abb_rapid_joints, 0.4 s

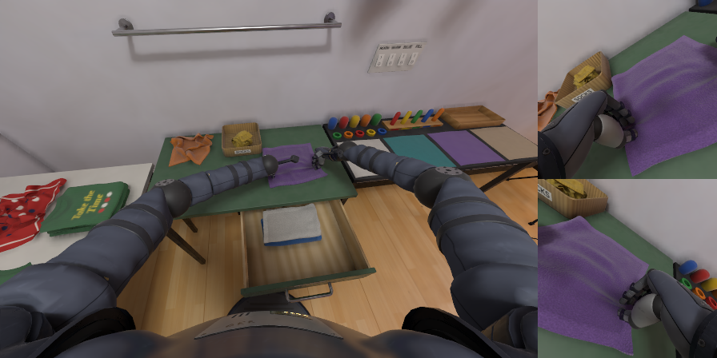R joints 68 30 -98 49 90 -24 9, 709 -225 818, 1 14 -99, 97 22 4, 8, tips 15 31 125, 21 52 126, 4 57 125, -12 57 122, -27 60 110. L joints 59 6 -85 59 23 -58 86, 658 -15 818, 8 -13 -99, -98 -21 -5, 12, tips 16 -31 125, 21 -56 126, 4 -59 126, -12 -60 121, -28 -59 109. Torso joints 753. Base. Head 0 52. Camera 122 0 1458, 62 0 -79, 0 -100 0
T_ROB_R: MoveAbsJ [68.4,29.7,-98.2,49.0,89.7,-23.5,9.5], vmax, fine, tool0;
T_ROB_R: g_MoveTo 8.2;
T_ROB_R: Set_thumb [15.3,31.3,124.5];
T_ROB_R: Set_index [21.1,51.6,125.6];
T_ROB_R: Set_middle [4.1,57.5,124.8];
T_ROB_R: Set_ring [-12.3,57.2,121.7];
T_ROB_R: Set_little [-27.4,60.1,109.7];
T_ROB_L: MoveAbsJ [59.2,5.8,-84.7,58.9,22.7,-58.4,85.7], vmax, fine, tool0;
T_ROB_L: g_MoveTo 11.8;
T_ROB_L: Set_thumb [15.7,-30.7,125.4];
T_ROB_L: Set_index [21.3,-56.2,125.8];
T_ROB_L: Set_middle [4.4,-58.9,125.7];
T_ROB_L: Set_ring [-12.0,-60.5,121.3];
T_ROB_L: Set_little [-27.9,-58.7,109.3];
Set_torso [753.2];
Set_base [0.0,0.0,0.0];
Set_head [0.0,52.0];

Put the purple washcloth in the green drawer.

T_ROB_R: MoveAbsJ [67.9,29.3,-97.8,48.0,90.6,-23.7,8.2], vmax, fine, tool0;
T_ROB_R: g_MoveTo 0.0;
T_ROB_R: Set_thumb [15.3,36.6,124.1];
T_ROB_R: Set_index [21.1,47.5,124.5];
T_ROB_R: Set_middle [4.1,49.8,125.3];
T_ROB_R: Set_ring [-12.3,49.2,121.8];
T_ROB_R: Set_little [-27.8,51.0,109.2];
T_ROB_L: MoveAbsJ [58.9,5.4,-84.8,57.9,22.7,-57.9,85.6], vmax, fine, tool0;
T_ROB_L: g_MoveTo 2.3;
T_ROB_L: Set_thumb [14.7,-31.7,124.4];
T_ROB_L: Set_index [21.4,-46.9,125.1];
T_ROB_L: Set_middle [4.4,-51.2,125.1];
T_ROB_L: Set_ring [-13.0,-53.9,121.3];
T_ROB_L: Set_little [-27.1,-49.2,109.4];
Set_head [0.1,51.9];
